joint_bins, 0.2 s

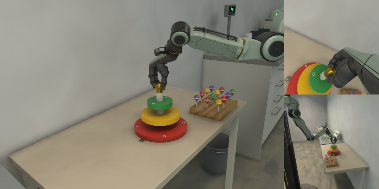R joints -52 24 84 -31 -87 55, 535 425 219, 0 0 -100, 99 -13 0, 24, tips 16 34 148, 31 76 149, 8 76 149, -14 51 68. Torso joints 823. Camera -224 1068 547, 76 -55 -35, -60 -80 -6

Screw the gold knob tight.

128 129 127 129 126 130 20 128 128 128 128 128 128 128 128 128 128 128 128 128
